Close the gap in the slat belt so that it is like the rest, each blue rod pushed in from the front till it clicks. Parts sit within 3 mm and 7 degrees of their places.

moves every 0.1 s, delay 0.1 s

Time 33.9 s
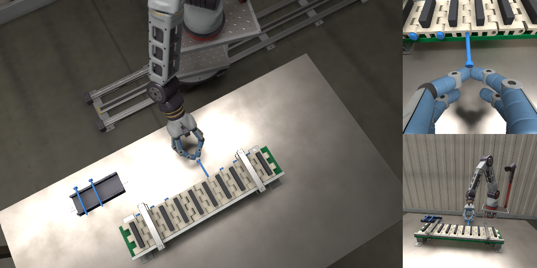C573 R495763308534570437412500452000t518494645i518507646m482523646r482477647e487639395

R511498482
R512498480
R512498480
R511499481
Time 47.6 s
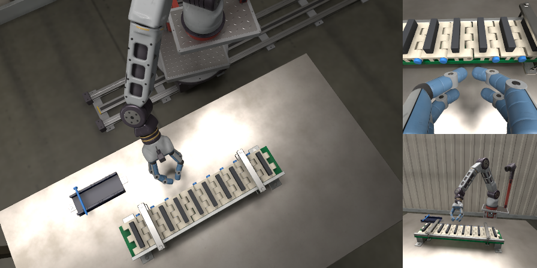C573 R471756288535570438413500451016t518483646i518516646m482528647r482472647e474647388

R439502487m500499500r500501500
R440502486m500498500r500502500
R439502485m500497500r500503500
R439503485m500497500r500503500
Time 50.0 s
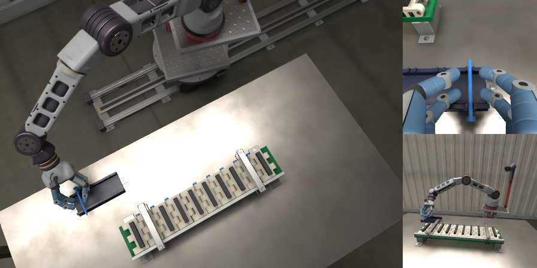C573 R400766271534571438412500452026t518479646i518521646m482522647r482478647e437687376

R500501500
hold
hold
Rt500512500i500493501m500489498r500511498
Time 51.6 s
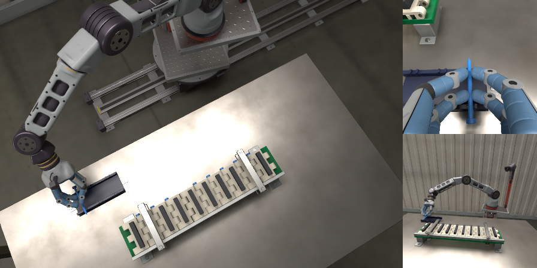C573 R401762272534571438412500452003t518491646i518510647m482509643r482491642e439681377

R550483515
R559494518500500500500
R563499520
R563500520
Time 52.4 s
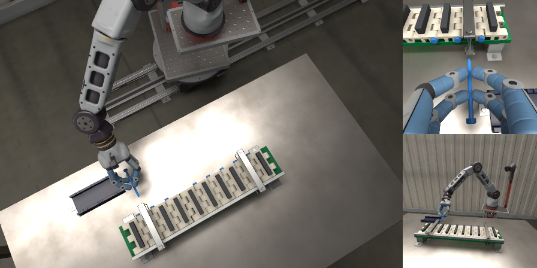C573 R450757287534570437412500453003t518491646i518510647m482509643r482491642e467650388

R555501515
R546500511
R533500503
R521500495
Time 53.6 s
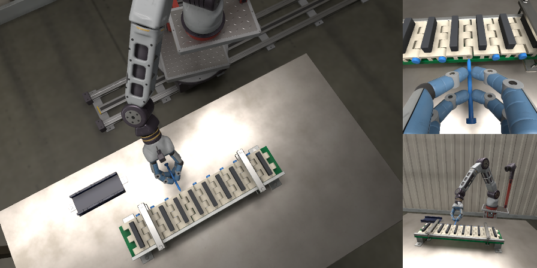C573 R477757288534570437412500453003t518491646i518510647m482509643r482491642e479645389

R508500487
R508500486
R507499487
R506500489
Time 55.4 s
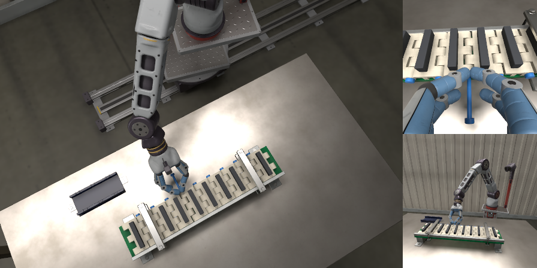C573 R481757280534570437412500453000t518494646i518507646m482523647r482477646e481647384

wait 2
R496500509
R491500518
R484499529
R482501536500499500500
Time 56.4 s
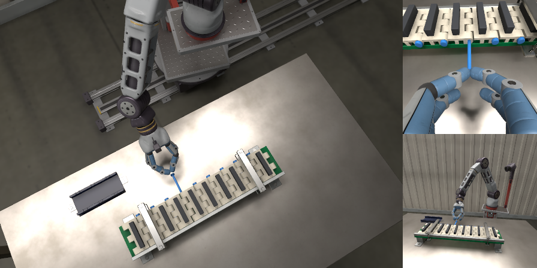C573 R472761299534570437412500452000t518494646i518507646m482523647r482477647e475644392

R506507489
R507501485
R509498481
R511499478
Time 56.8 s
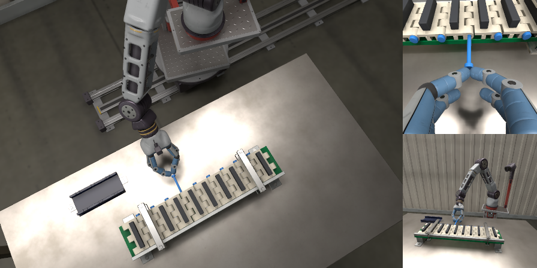C573 R474763295534570437412500452000t518494646i518507646m482523647r482477647e476646389

R512498479
R510499481
R508500485
R506500489
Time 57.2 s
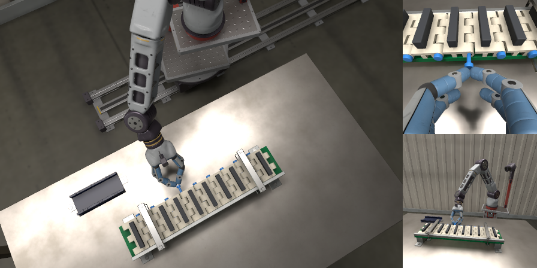C573 R479763285534570437412500452000t518494646i518507646m482523647r482477647e479649384

R504499492
R504500493
R504500494t501502499i500496498
R503500495t501503498i500494497
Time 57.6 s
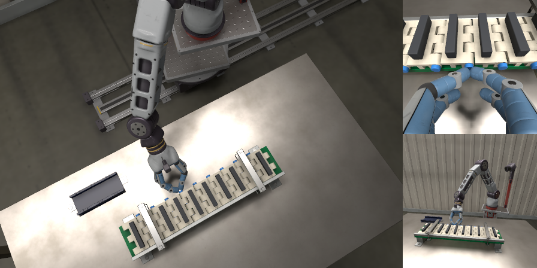C573 R481762282534570437412500452000t518494646i518508646m482523647r482477647e479649382

R503500494t502505497i500491496
R503500495t503506496i500488494
Rt503508496i500487494
Rt504509497
R503500496t501508498i500490496
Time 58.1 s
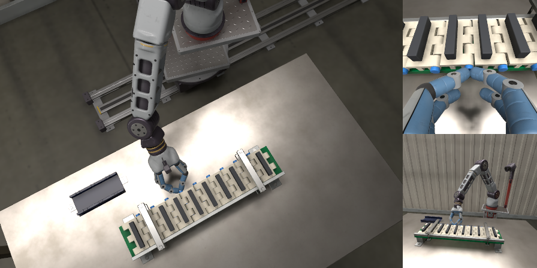C573 R481762282534570437412500452000t518493645i518508645m482523647r482477647e479650382

R500498501t501502500i500497499
R496495507t500499500i500500499
R492488515t500498499i500500499m500501500r500499500
R489481521t499494500i500505500m500503500r500497500
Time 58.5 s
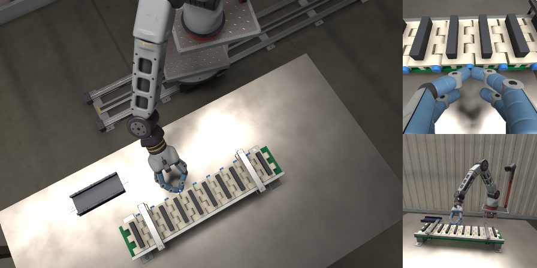C573 R480761284534570437412500452000t519494645i518508645m482523647r482477647e479647385

R488474521t500487501i500512501m500506500r500494500
R489470519t500484502i500515502m500508500r500491500
R491467516t500484501i500516501m500510499r500489500
R493467513t500488501i500513501m500510500r500489500
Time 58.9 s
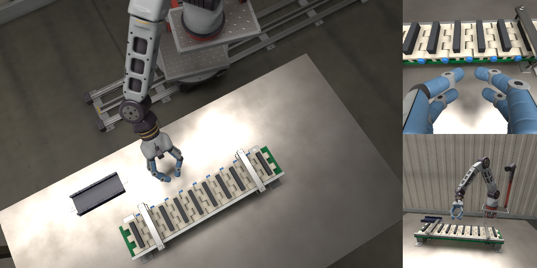C573 R475750292534570437412500452024t518479647i518520646m482529647r482470647e480640397

R495470510t500492500m500506500r500494500
R496474507m500502500
R496481505m500499500r500501500
R498487503m500498500r500502500
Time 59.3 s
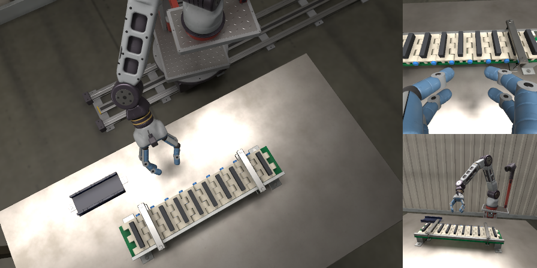C573 R473737296534570437412500452044t518469647i518530647m482536647r482463647e482635404

Rm500497500r500503500
R500498500m500497500r500503500
Rm500497500r500503500
Rm500497500r500503500
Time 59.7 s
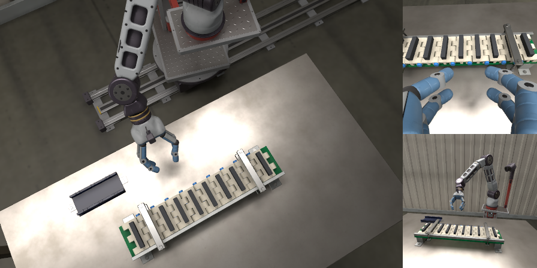C573 R472735297534570437412500452044t518469647i518530647m482533647r482465647e482635405

Rr500503500
Rr500503500
hold
hold
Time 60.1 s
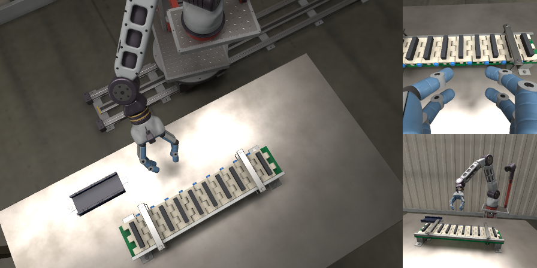C573 R472735297534570437412500452044t518469647i518530647m482531647r482468647e482635405

hold
hold
hold
hold
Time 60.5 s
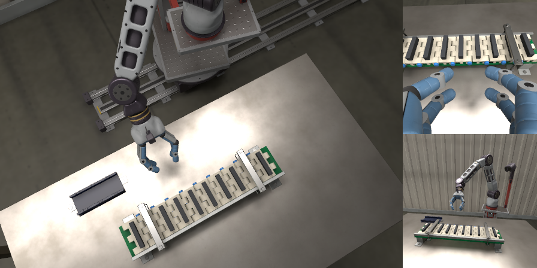C573 R472735297534570437412500452044t518469647i518530647m482531647r482469647e482635405

done
